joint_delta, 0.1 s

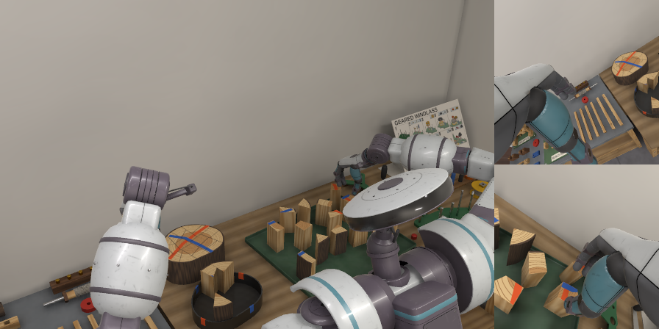R joints 129 74 -108 103 72 -50 34, 753 -456 164, 2 0 -100, 100 5 2, 53, tips 21 22 153, 30 95 154, 6 95 154. L joints 107 94 -30 122 100 -101 31, 433 477 515, 0 0 -100, -100 0 0, 119, tips 21 14 152, 30 -130 154, 6 -130 154. Torso joints 459. Base. Camera -606 812 1368, 73 -44 -52, -52 -85 -1

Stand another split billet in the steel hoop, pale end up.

R490499498499492509504501t500500500i500500500m500501500 B500500500
